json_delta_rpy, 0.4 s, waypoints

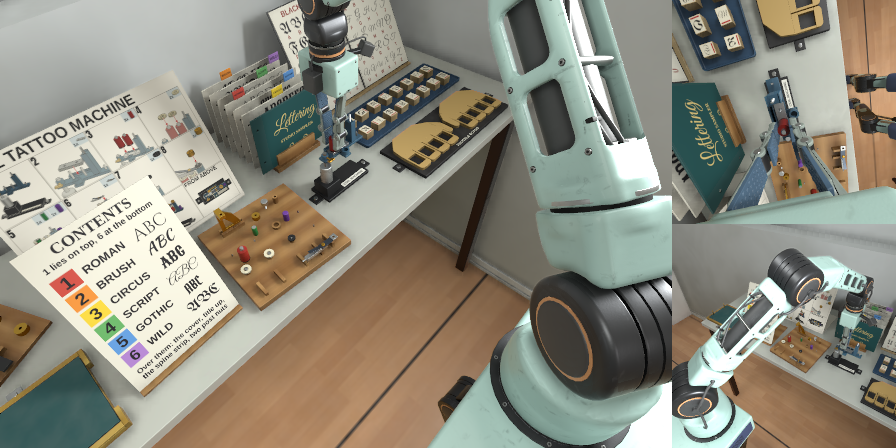R 586 -203 139, 0 0 -100, -100 1 0, 18. Base. Camera 78 279 682, 48 -44 -76, -72 -69 -5

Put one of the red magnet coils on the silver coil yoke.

{"arm": {"position": {"x": 0.0, "y": 0.0, "z": 2.2}, "grip": 0.24}, "base": {"forward": -0.1, "left": 0.0, "turn_left": 0.0}}
